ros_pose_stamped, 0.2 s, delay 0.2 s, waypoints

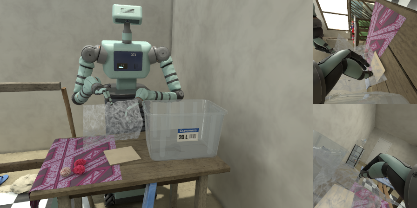R 467 -139 845, 47 41 -78, 85 4 53, 0, tips 11 36 105, 14 45 106, 5 38 53. L 398 -20 717, 64 7 -77, -30 94 -17, 13, tips 13 -27 105, 18 -52 106, 4 -52 105. Camera 1529 -192 1109, -93 26 -24, 26 97 2
right_pose: {position: {x: 0.4671, y: -0.1386, z: 0.8454}, orientation: {x: 0.609, y: 0.721, z: 0.327, w: 0.049}}
right_gripper: {position: 0.0000}
right_thumb: {thumb_x: 0.0112, thumb_y: 0.0360, thumb_z: 0.1053}
right_index: {index_x: 0.0138, index_y: 0.0449, index_z: 0.1060}
right_middle: {middle_x: 0.0054, middle_y: 0.0377, middle_z: 0.0529}
left_pose: {position: {x: 0.3977, y: -0.0201, z: 0.7169}, orientation: {x: -0.171, y: 0.924, z: -0.027, w: 0.341}}
left_gripper: {position: 0.0126}
left_thumb: {thumb_x: 0.0132, thumb_y: -0.0266, thumb_z: 0.1050}
left_index: {index_x: 0.0180, index_y: -0.0519, index_z: 0.1056}
left_middle: {middle_x: 0.0036, middle_y: -0.0519, middle_z: 0.1052}

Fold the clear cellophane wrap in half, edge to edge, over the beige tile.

right_pose: {position: {x: 0.4688, y: -0.1384, z: 0.8455}, orientation: {x: 0.609, y: 0.719, z: 0.330, w: 0.050}}
right_gripper: {position: 0.0004}
right_thumb: {thumb_x: 0.0142, thumb_y: 0.0508, thumb_z: 0.0998}
right_index: {index_x: 0.0168, index_y: 0.0294, index_z: 0.0998}
right_middle: {middle_x: 0.0054, middle_y: 0.0377, middle_z: 0.0528}
left_pose: {position: {x: 0.3994, y: -0.0201, z: 0.7166}, orientation: {x: -0.176, y: 0.923, z: -0.025, w: 0.341}}
left_gripper: {position: 0.0132}
left_thumb: {thumb_x: 0.0139, thumb_y: -0.0258, thumb_z: 0.1043}
left_index: {index_x: 0.0181, index_y: -0.0526, index_z: 0.1057}
left_middle: {middle_x: 0.0035, middle_y: -0.0520, middle_z: 0.1053}
